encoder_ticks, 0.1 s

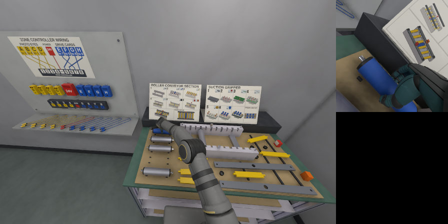R joints -18 66 17 50 -49 38 53, 661 247 41, 0 0 -100, 100 -1 0, 36, tips 13 15 104, 18 64 105, 3 64 105. Torso joints 577. Base. Camera 28 166 714, 80 5 -60, 6 -100 0
1848,2797,2245,2619,1486,2480,2653,36,13,15,104,18,64,105,3,64,105,577,0,0,2048

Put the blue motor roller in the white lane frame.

1875,2733,2273,2661,1469,2525,2681,21,15,40,97,17,47,101,3,54,103,578,0,0,2048
